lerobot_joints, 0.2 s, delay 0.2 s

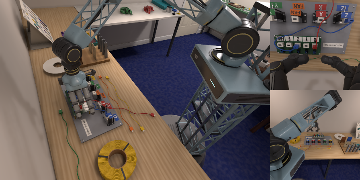R joints 27 66 51 91 -62 55 -69, 783 76 151, -1 -1 -100, -44 90 0, 31, tips 0 -28 158, 30 125 157, 0 26 160, -30 122 159. Torso joints 664. Base. Camera 601 589 762, -14 -68 -72, -99 7 12
{"j1.pos": 26.6, "j2.pos": 66.3, "j3.pos": 51.2, "j4.pos": 91.4, "j5.pos": -61.6, "j6.pos": 54.8, "j7.pos": -69.0, "grip.pos": 20, "thumb_x.pos": 0.0, "thumb_y.pos": -28.0, "thumb_z.pos": 158.1, "index_x.pos": 30.3, "index_y.pos": 125.1, "index_z.pos": 156.5, "middle_x.pos": 0.0, "middle_y.pos": 26.1, "middle_z.pos": 159.8, "ring_x.pos": -30.3, "ring_y.pos": 122.0, "ring_z.pos": 159.4, "t1.pos": 664.4, "forward.pos": 0.0, "left.pos": 0.0, "turn_left.pos": 0.0}

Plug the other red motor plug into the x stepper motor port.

{"j1.pos": 28.0, "j2.pos": 65.1, "j3.pos": 51.7, "j4.pos": 95.7, "j5.pos": -63.1, "j6.pos": 53.5, "j7.pos": -72.8, "grip.pos": 20, "thumb_x.pos": 0.0, "thumb_y.pos": -27.8, "thumb_z.pos": 158.2, "index_x.pos": 30.3, "index_y.pos": 125.7, "index_z.pos": 155.7, "middle_x.pos": 0.0, "middle_y.pos": 26.5, "middle_z.pos": 160.0, "ring_x.pos": -30.3, "ring_y.pos": 126.0, "ring_z.pos": 155.5, "t1.pos": 664.5, "forward.pos": 0.0, "left.pos": 0.0, "turn_left.pos": 0.0}
